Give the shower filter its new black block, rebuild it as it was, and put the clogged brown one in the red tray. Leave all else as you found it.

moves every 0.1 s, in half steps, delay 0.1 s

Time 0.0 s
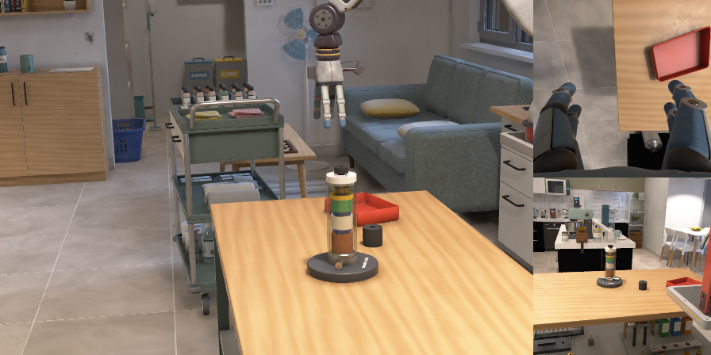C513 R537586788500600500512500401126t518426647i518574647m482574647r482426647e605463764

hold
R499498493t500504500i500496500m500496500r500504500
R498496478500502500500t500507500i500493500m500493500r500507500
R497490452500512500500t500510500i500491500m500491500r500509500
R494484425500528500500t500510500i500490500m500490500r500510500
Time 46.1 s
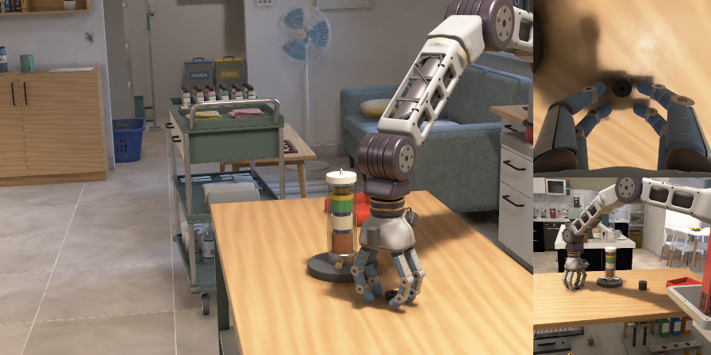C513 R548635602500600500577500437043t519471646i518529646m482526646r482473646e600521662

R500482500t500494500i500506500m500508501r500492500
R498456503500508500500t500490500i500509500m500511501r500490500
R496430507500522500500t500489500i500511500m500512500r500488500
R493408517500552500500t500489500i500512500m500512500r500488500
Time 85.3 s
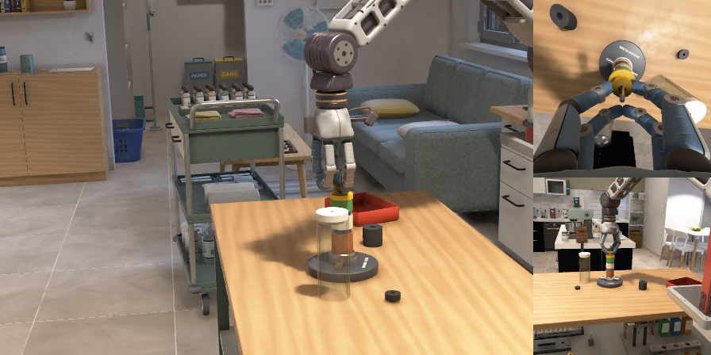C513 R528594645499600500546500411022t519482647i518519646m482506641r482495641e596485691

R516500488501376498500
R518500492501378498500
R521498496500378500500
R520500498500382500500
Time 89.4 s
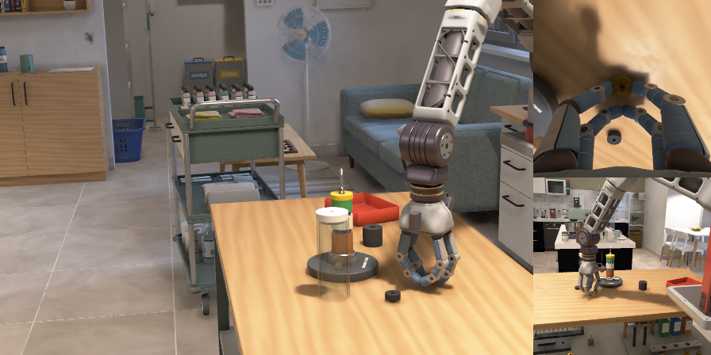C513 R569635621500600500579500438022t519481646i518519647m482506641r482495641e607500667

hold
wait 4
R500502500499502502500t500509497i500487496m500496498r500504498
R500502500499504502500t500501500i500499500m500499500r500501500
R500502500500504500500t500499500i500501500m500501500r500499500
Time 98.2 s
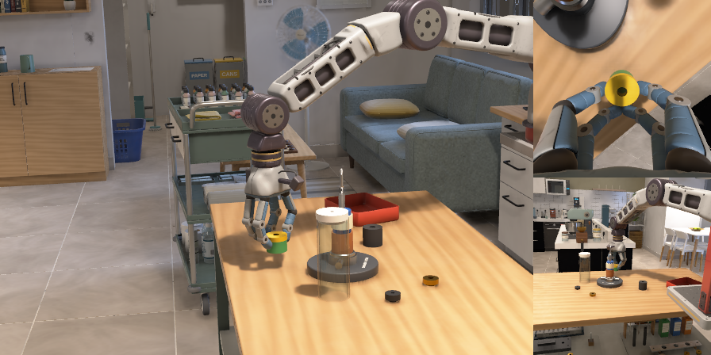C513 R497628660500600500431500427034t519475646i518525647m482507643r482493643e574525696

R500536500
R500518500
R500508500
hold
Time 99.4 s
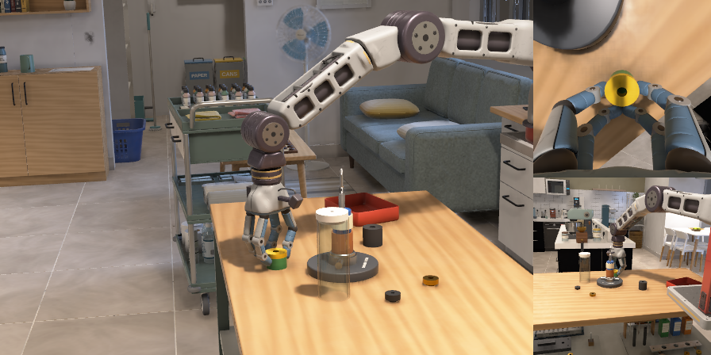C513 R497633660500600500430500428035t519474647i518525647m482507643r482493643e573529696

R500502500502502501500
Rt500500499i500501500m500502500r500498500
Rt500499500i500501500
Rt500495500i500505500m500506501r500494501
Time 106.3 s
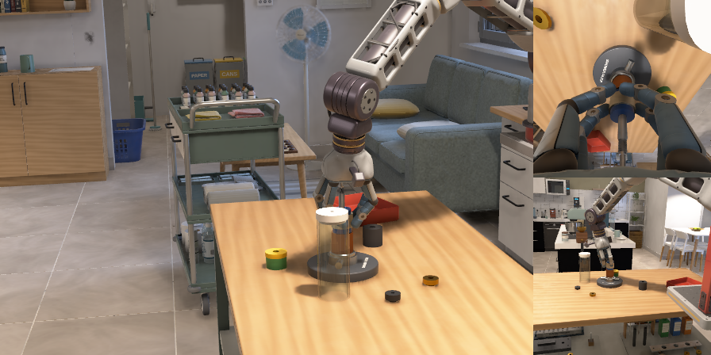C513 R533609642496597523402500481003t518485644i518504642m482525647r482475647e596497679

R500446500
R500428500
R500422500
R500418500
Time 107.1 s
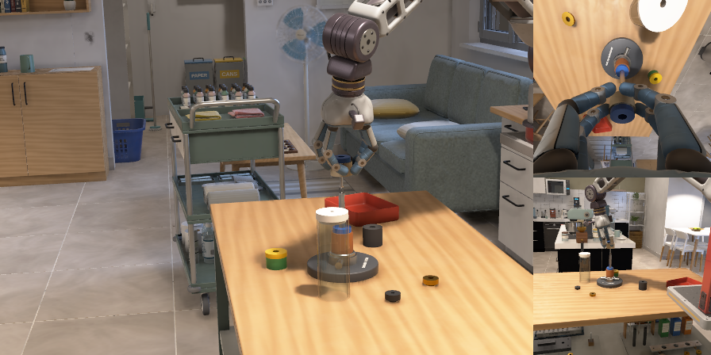C513 R533582642496597523402500481003t518485644i518504642m482525647r482475647e602484684

R514466503500502500500
R529484510500506500500
R544496516500512500500
R563514522500520500500
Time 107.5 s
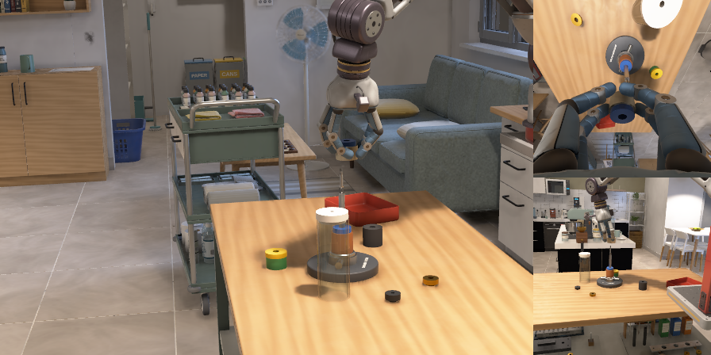C513 R538577644497597523401500485003t518485644i518504642m482525647r482475647e606478686

R576530525500528500500
R583546529500534500500
R586558531500538500500
R583568531501540498500
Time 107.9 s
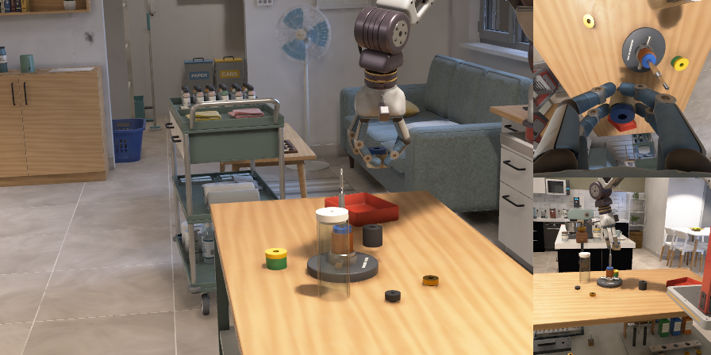C513 R555586649501597523400500508003t518485644i518504642m482525647r482475647e611472688

R580576529501540498500
R569586528500540500500
R566592526500540500500
R555598524500540500500
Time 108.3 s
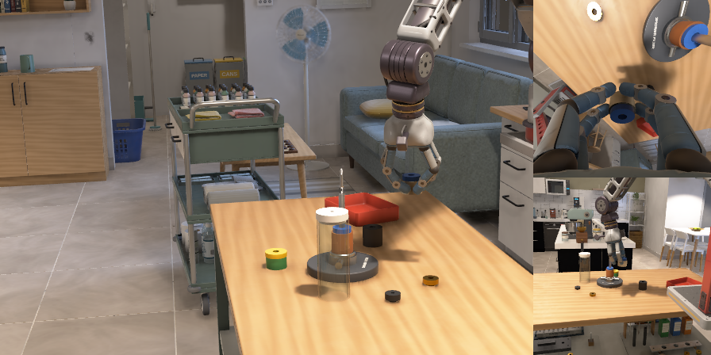C513 R570602655508597522406500535003t518485644i518504642m482525647r482475647e612473686

R545602521500540500500
R532604516500536500500
R521600512498530499500
R510586506498518499500
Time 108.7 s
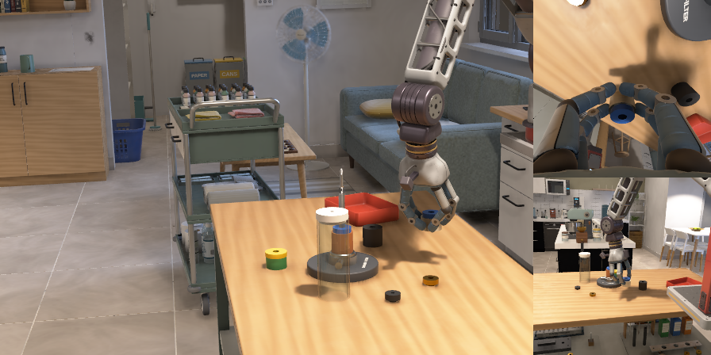C513 R577623658513597519418500557003t518485644i518504642m482525647r482475647e606482682

R505568503500508500500
R502544501500502500500
R500524500
R498510499
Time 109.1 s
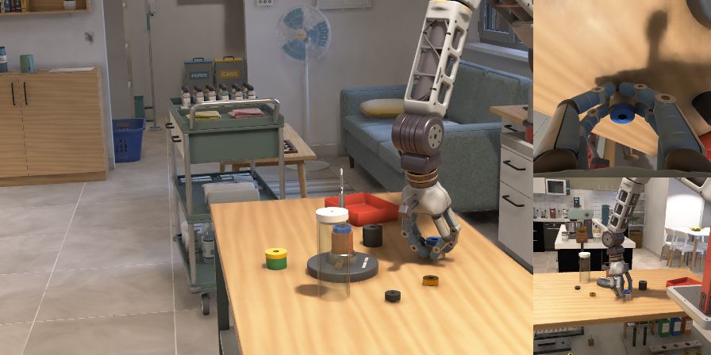C513 R578633659514597519420500560003t518485644i518504642m482525647r482475647e602490679

R499506497
R500502500
hold
R500502500
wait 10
R500502500500502500500t500498501i500503501m500486496r500514496
R499500502500504500500t500489502i500515504m500497499r500503499
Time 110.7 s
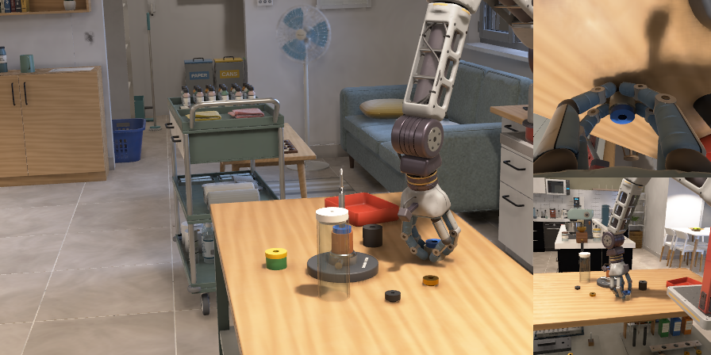C513 R578634659514597519420500561004t518484644i518504642m482525647r482475647e602490678

R499500502500504500500t500479503i500531505m500511500r500489500
Rt500477502i500533503m500517500r500484500
Ri500524501m500517500r500484500
Rm500509500r500491500
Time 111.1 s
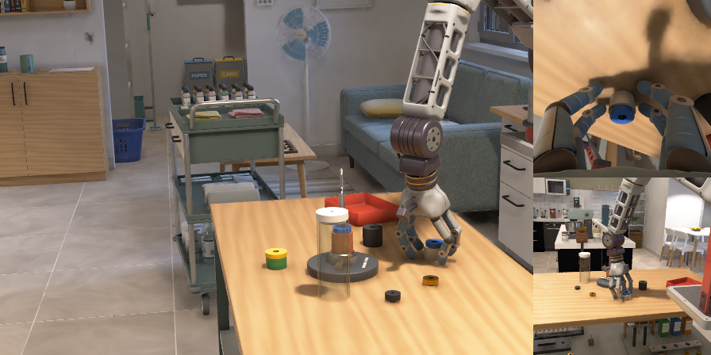C513 R578634659515597519421500562060t518460647i518537647m482539647r482461647e602490679

Rr500497500
hold
hold
R500488500t500497500i500504500m500503500r500497500
R500474500t500493500i500507500m500507500r500493500
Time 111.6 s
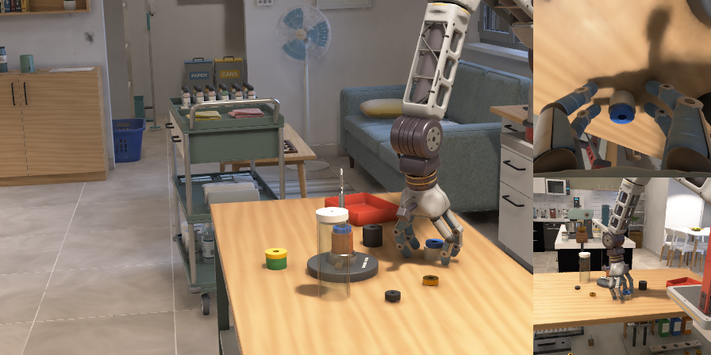C513 R578633659515597519421500562068t518458647i518542647m482542647r482458647e602490679

R500450500t500490500i500510500m500510500r500490500
R497430498500502500500t500489500i500511500m500511500r500489500
R482412495501512498500t500489500i500511500m500511500r500489500
R463406493504522498500t500492500i500509500m500509500r500491500
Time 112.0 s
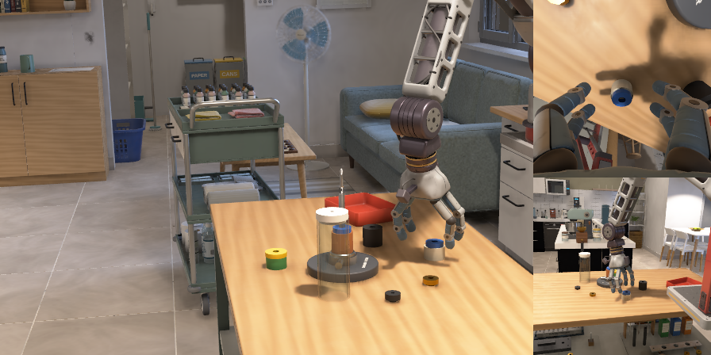C513 R576620659515597518423500564094t518445647i518554647m482554647r482446647e606481683

R444406489505532496500
R433406485506538494500
R422412483504542493500
R419416481504542493500
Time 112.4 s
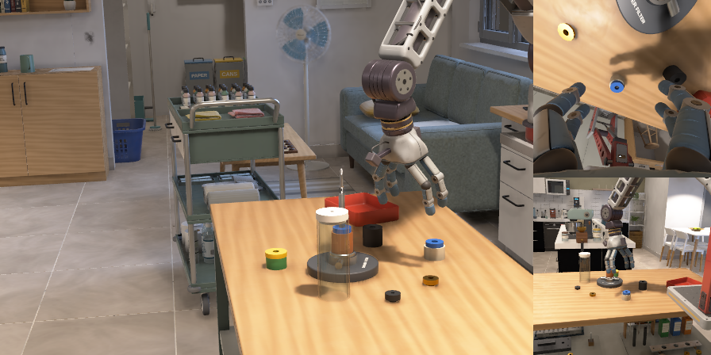C513 R564601656523596516441500581103t518440647i518559647m482560647r482440647e604478689

R416422482504542493500
R415426479504542493500
R411430479504542493500
R409434478502540492500
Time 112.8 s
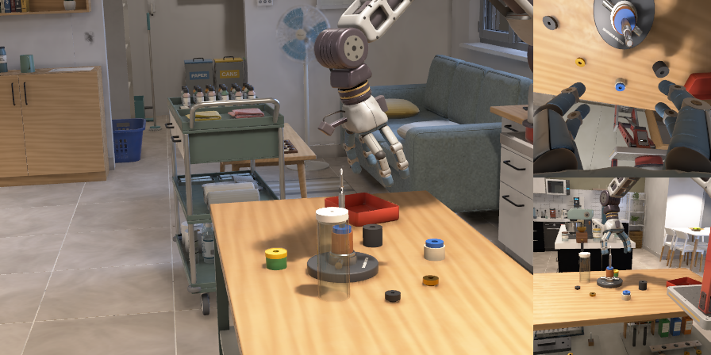C513 R547586651531594511468500595103t518440647i518560647m482560647r482440647e597483692

R411444479502538492500
R419458481501532494500
R436482482500522496500
R457500487
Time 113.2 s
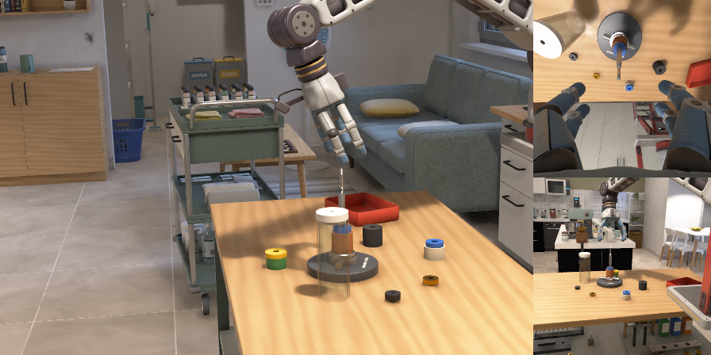C513 R531577647537593504489500599103t518440647i518560647m482560647r482440647e587497692

R477516492500504500500
R490520497
R498518499
hold
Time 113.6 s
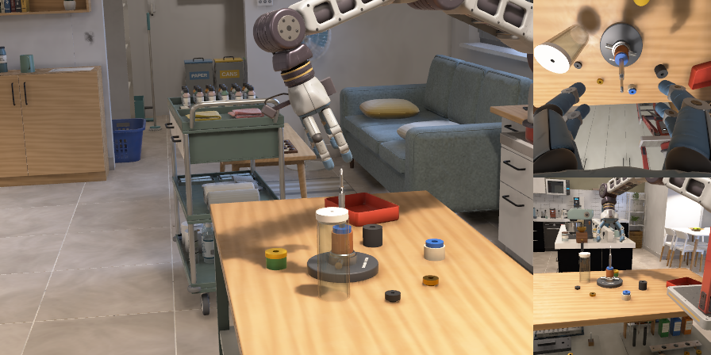C513 R528580646537593503491500600103t518440647i518560647m482560647r482440647e584503691

R500504500
hold
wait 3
R500510500t500505500i500498500m500498500r500502500
R500522500t500508500i500494500m500494500r500506500
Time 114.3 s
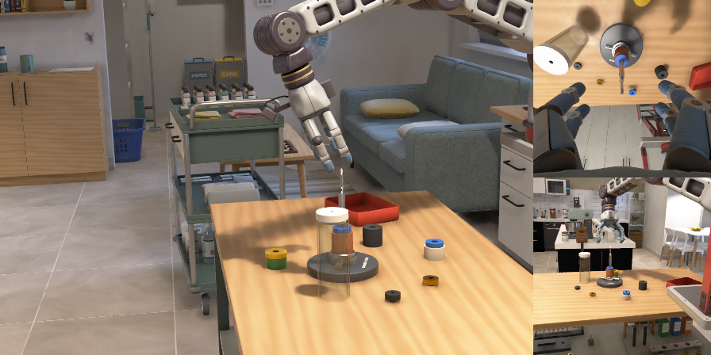C513 R528580646537593503491500600103t518440647i518560647m482560647r482440647e584503691

R500544500t500511500i500491500m500491500r500509500
R500562500t500509500i500490500m500489500r500511500
R498586499i500489500m500489500r500511500
R498598499t500503500i500489500m500489500r500511500
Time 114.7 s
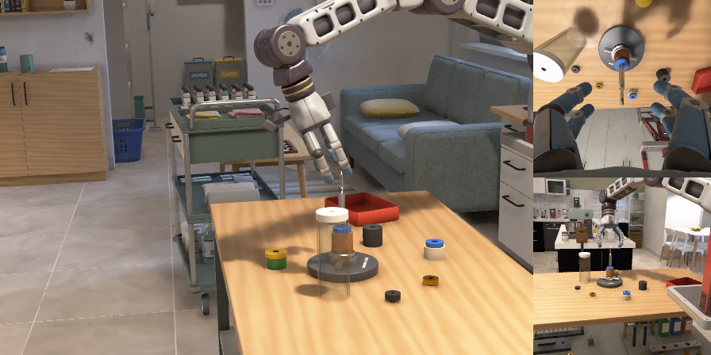C513 R528590646537593503491500600081t518452647i518550647m482549647r482451647e582508690

R498606499t500504500i500489500m500489500r500511500
R500604500t500506500i500489500m500489500r500511500
R498594499t500507500i500489500m500489500r500512500
R498578499t500508500i500488500m500488500r500512500
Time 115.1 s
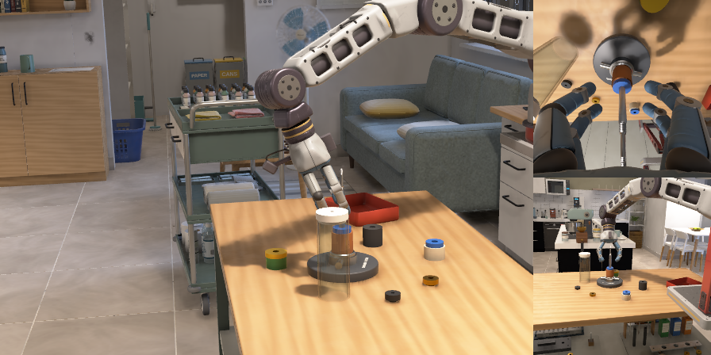C513 R528611646537593504491500600063t518458647i518536647m482536647r482464647e579519689

R500554500t500509500i500488500m500488500r500512500
R500534500t500510500i500488500m500488500r500512500
R500514500t500511500i500488500m500488500r500512500
Rt500511499i500494499m500500499r500500499
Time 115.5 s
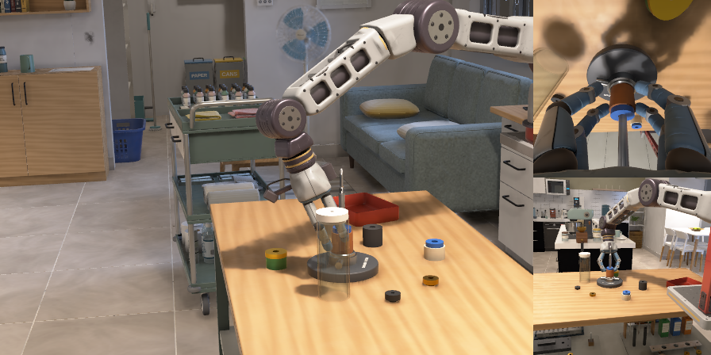C513 R528621646537593503491500600037t518469647i518522647m482526648r482475648e578525688

Rt500511500i500494500
Rt500505499i500498499m500496498r500504498
Rt500501499i500494498m500489498r500511498
Rt500502498i500490496m500484496r500516496
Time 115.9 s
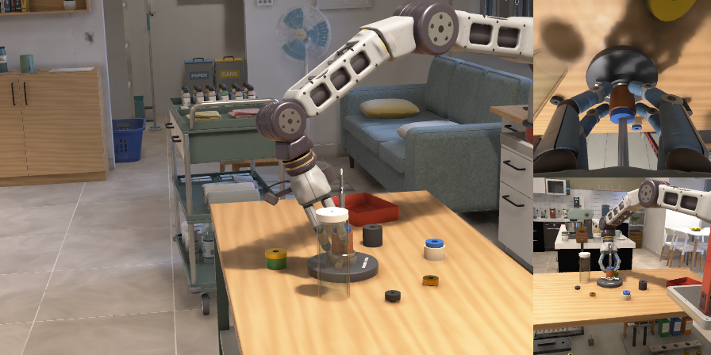C513 R528621646537593503491500600019t518480646i518516646m482526647r482474647e578524688

Rt500505498i500488496m500481495r500519495
hold
Ri500496498
hold
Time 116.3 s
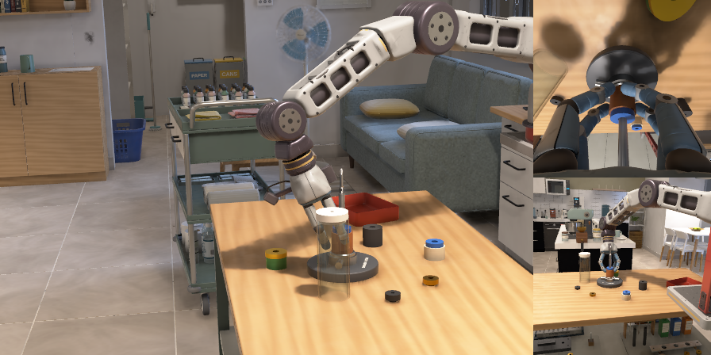C513 R528621646537593503491500600004t518485644i518504642m482525647r482475647e578524688

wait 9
R500492500
R500482500
R500462500
R500446500
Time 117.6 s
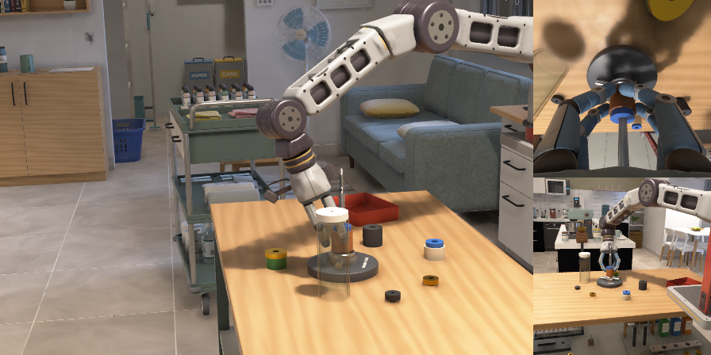C513 R527619646537593503491500600003t518485644i518504642m482525647r482475647e579522688

R500428500
R500422500
R500418500
R500418500
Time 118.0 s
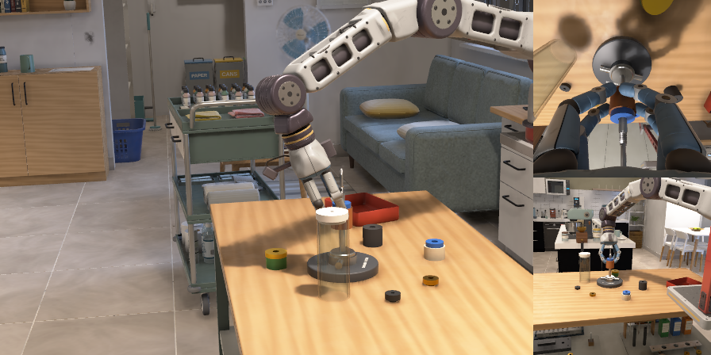C513 R528605646537593503491500600003t518485644i518504642m482525647r482475647e581513689

R500416500
R500416500
R500420500
R500424500
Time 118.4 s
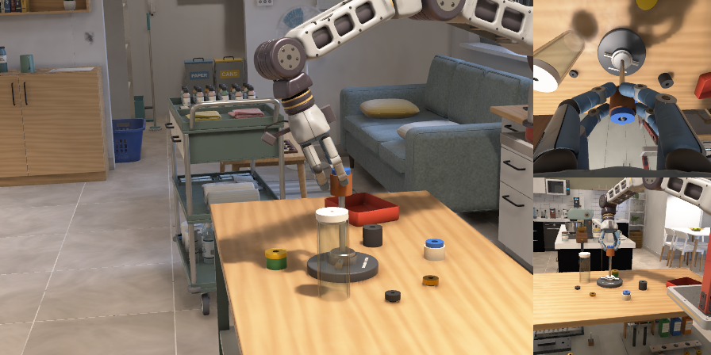C513 R527588646537593503491500600003t518485644i518504642m482525647r482475647e583505691

R499436502
R499452506
R493472517501502498500
R488484530
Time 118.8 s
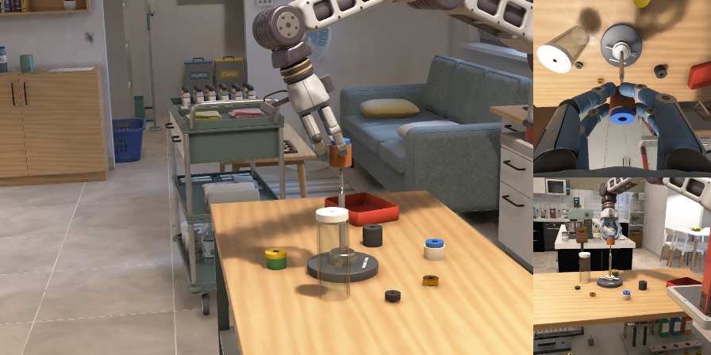C513 R527576647537593503491500600003t518485644i518504642m482525647r482475647e584502692

R478502550500506500500
R471518567500512500500
R462540582500518500500
R461558588500520500500
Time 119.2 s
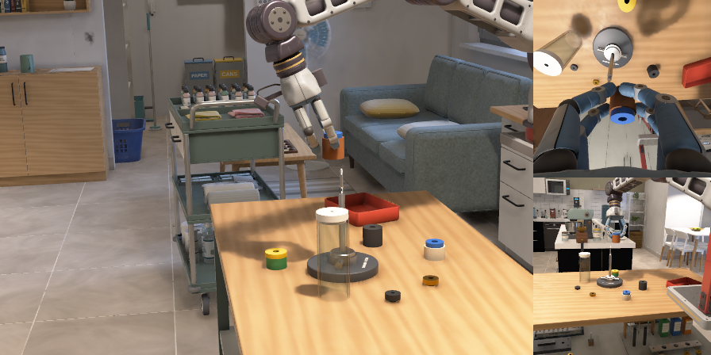C513 R522577657537593501497500600003t518485644i518504642m482525647r482475647e581501699

R463572589500520500500
R463580585500520500500
R467590578500520500500
R470594573500520500500
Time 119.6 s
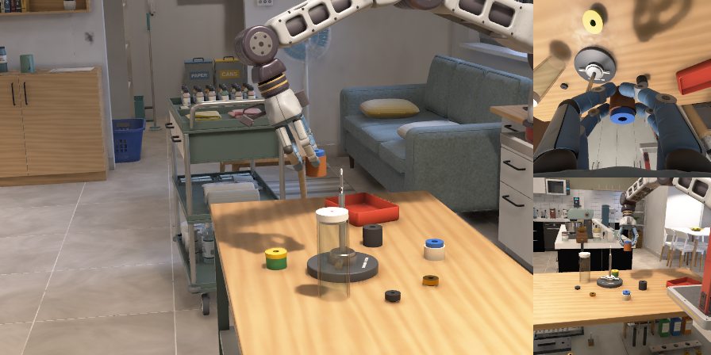C513 R515592675537593496511500599003t518485644i518504642m482525647r482475647e575506709

R474602561500522500500
R477606552500522500500
R485606538502520501500
R491602527501516503500
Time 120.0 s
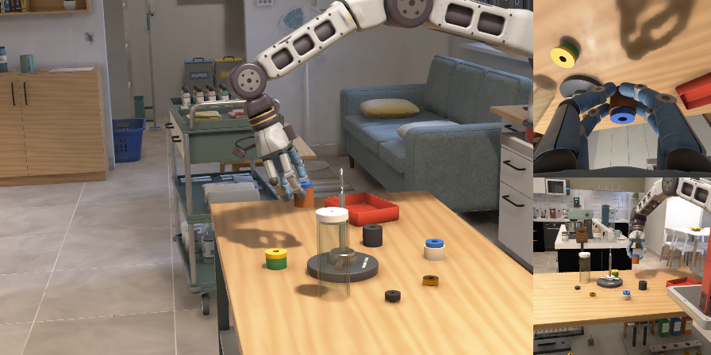C513 R510613686537592490526500597003t518485644i518504642m482525647r482475647e569517715

R496586516499510502500
R498570508
R498546499500502500500
R501526498
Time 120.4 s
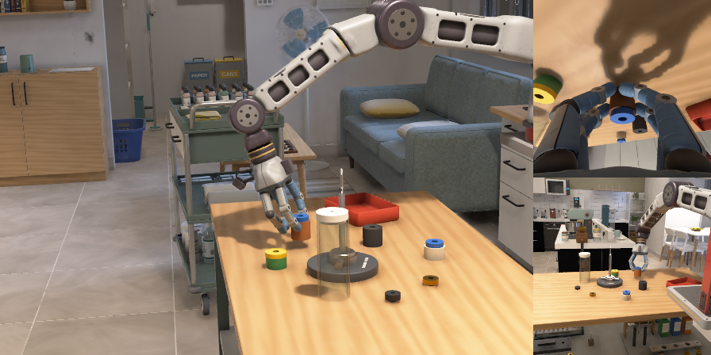C513 R509629689536592488532500595003t518485644i518504642m482525647r482475647e567526716

R500510500
R500506500
hold
hold
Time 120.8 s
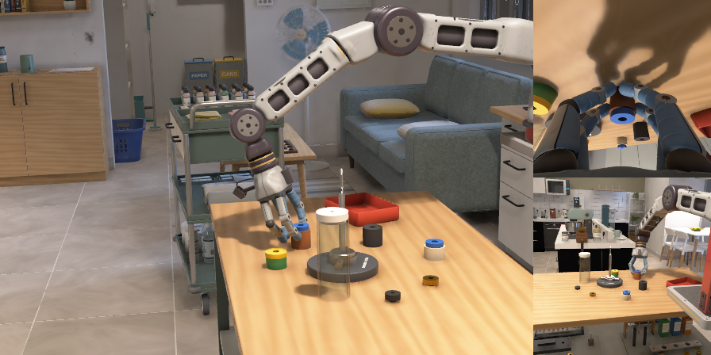C513 R509632689536593488532500595003t518485644i518504642m482525647r482475647e567527716

R500502500
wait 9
R500502500500502500500
R500500500500504500500t500496501i500507502m500487496r500512496
Rt500485502i500522505m500502499r500498499
Rt500476503i500533505m500514500r500486500
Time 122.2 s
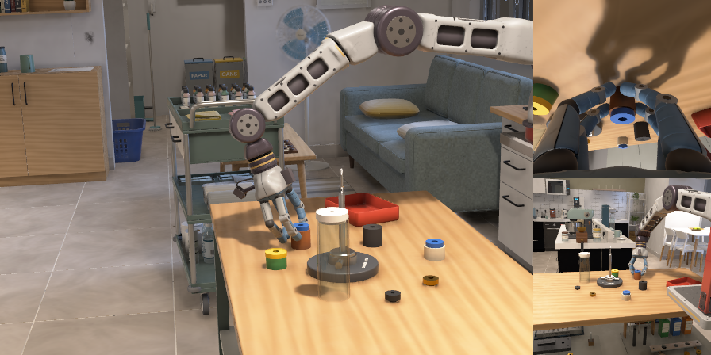C513 R509632689536593487534500594016t518480645i518511644m482526647r482475647e567527717

Rt500479502i500530503m500516500r500484500
Rt500488500m500514499r500486499
Rm500506499r500493499
Rr500498500
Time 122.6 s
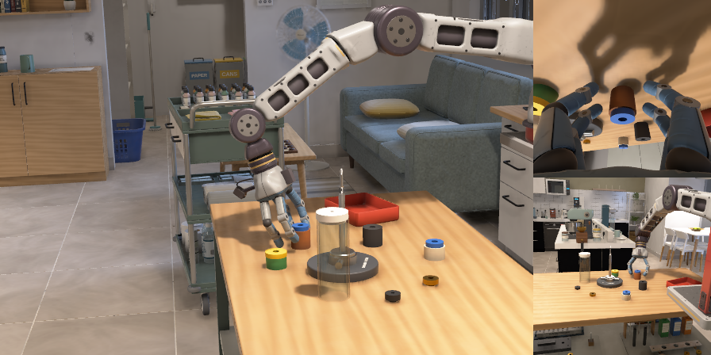C513 R509632689536593487534500594065t518459647i518540647m482541646r482459646e567527717

hold
hold
R500488500t500497500i500504500m500503500r500497500
R500474500t500494500i500506500m500506500r500495500
R500450500t500495500r500495500
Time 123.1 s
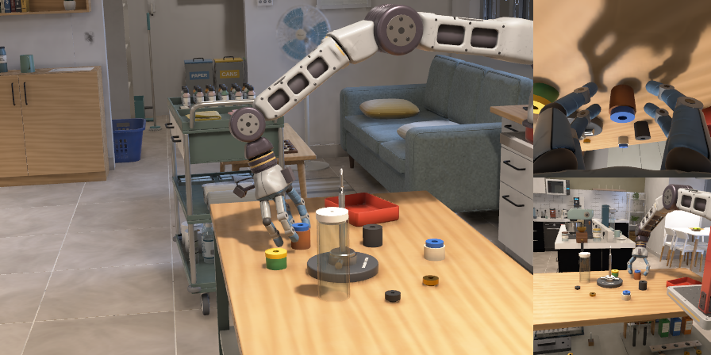C513 R509629689536593487534500594072t518456646i518544647m482544646r482457647e567525717

R502436501
R509432500
R521442500
R549452498
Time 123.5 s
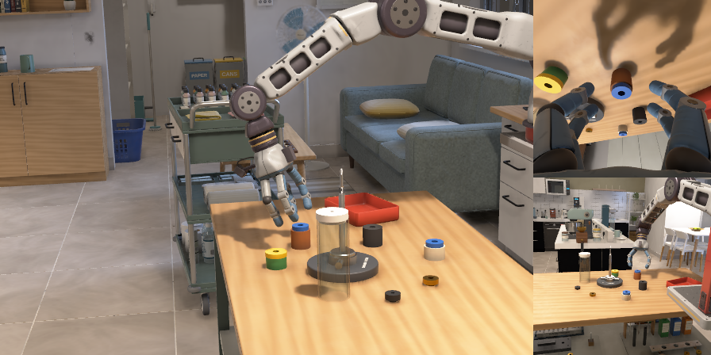C513 R511617689535593487534500594077t518453646i518546647m482547646r482454647e570514717

R577460498500498500500
R600474497
R609488498
R611504499501498498500
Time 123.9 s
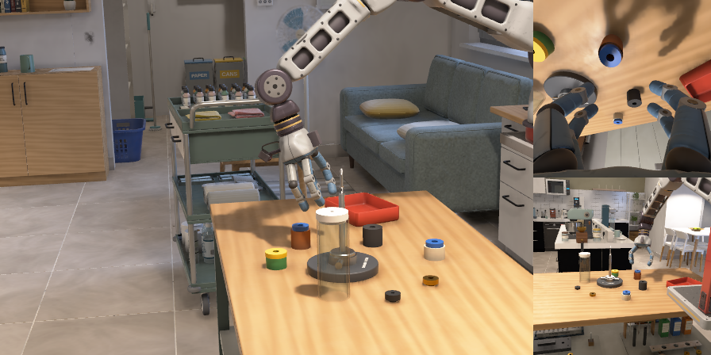C513 R529612689535593487533501594077t518453646i518546647m482547646r482454647e578494716

R606516500
R583532499500498500500
R558538499
R528538500
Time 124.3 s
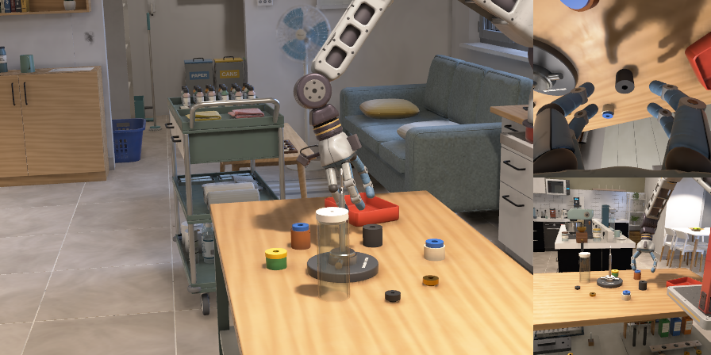C513 R546617689535593488532501595077t518453646i518546647m482547646r482454647e583487715

R512530500
R502518501
R500508500
hold
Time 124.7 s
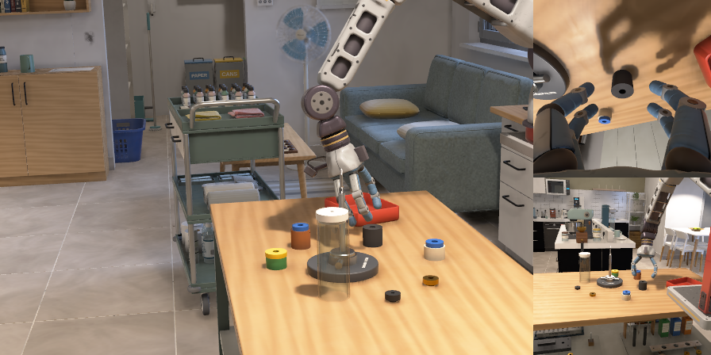C513 R548621689535593488532500595077t518453646i518546647m482547646r482454647e582489714

hold
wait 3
R500510500t500504500i500497500m500496500r500503500
R500522500t500508500i500493500m500492500r500507500
R500538500t500510500i500490500m500489500r500510500
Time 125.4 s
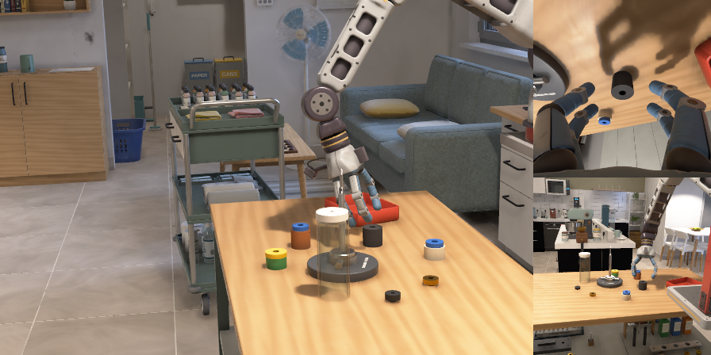C513 R548623689535593488532500595071t518457646i518544647m482543646r482456647e581490714

R500548500t500511500i500489500m500489500r500511500
R500544500t500511500i500489500m500489500r500511500
R500532500t500511500i500488500m500489500r500512500
R500514500t500511500i500488500m500488500r500512500
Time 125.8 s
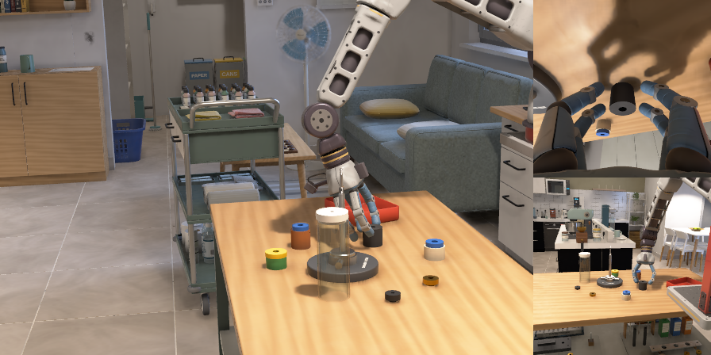C513 R548631689535593488532500595044t518471647i518531647m482530646r482469647e578496713

Rt500511500i500488500m500488500r500512500
Rt500510500i500488500m500501500r500500499
Rt500500499i500497498m500496498r500506498
Rt500501498i500496497m500490497r500511496
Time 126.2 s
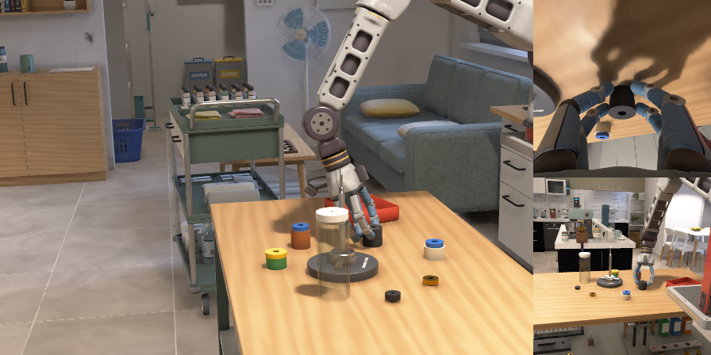C513 R548632689535593488532500595020t518482646i518518647m482528647r482473647e578496713

Rt500503498i500493496m500485496r500516496
Rt500505498r500515496
Rt500503499
hold
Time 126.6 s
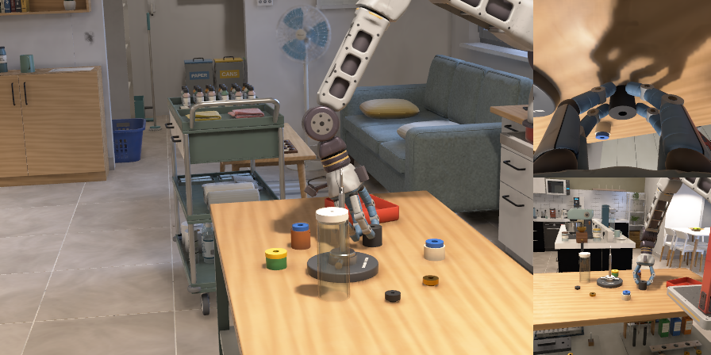C513 R548632689535593488532500595010t518485644i518511643m482527646r482475646e578496713

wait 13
R500490500
R498474499
R499448495
R495428488
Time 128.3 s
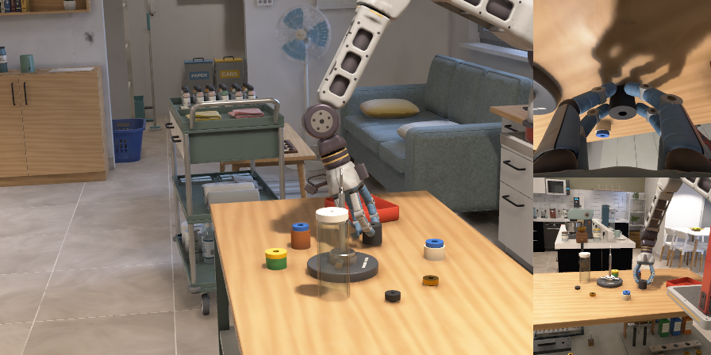C513 R548628689535593488532500595010t518485644i518511643m482527646r482475646e580493713

R490408478
R484400468
R480398459
R477402452
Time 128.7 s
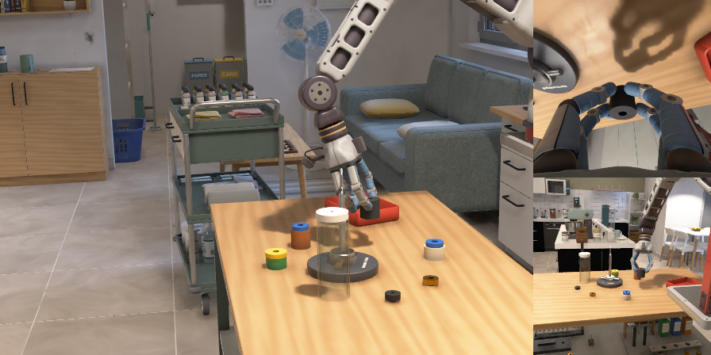C513 R545610684535593488532500595010t518485644i518511643m482527646r482475646e587483713

R474406444
R470408439
R468414436
R467418433
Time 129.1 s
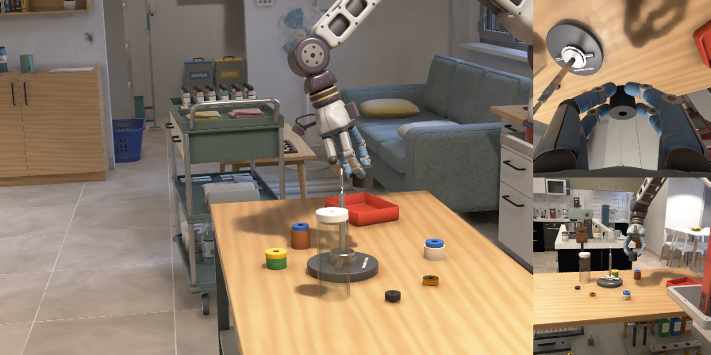C513 R540591672535593488532500595010t518485644i518511643m482527646r482475646e591480709

R465422427
R465428425
R465444427
R469462434
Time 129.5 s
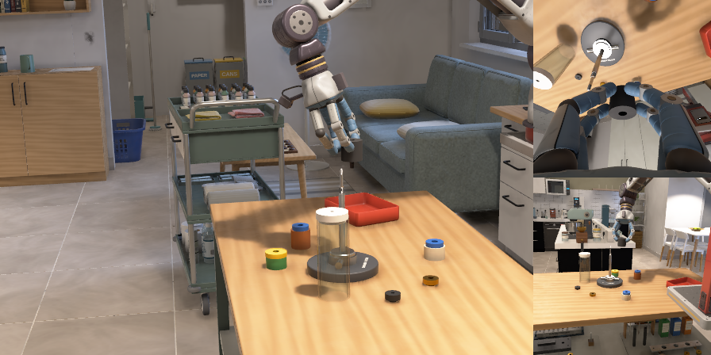C513 R533576658535593488532500595010t518485644i518511643m482527646r482475646e590484703

R476490449
R483512465
R491524483
R495524493
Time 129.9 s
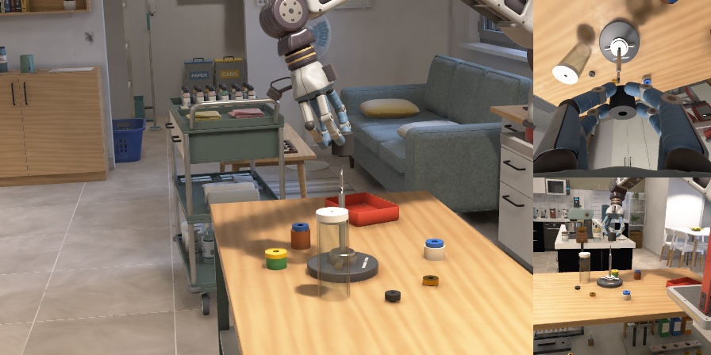C513 R528574648535593488532500595010t518485644i518511643m482527646r482475646e587492698

R498516499500500500500
R500510500
hold
hold
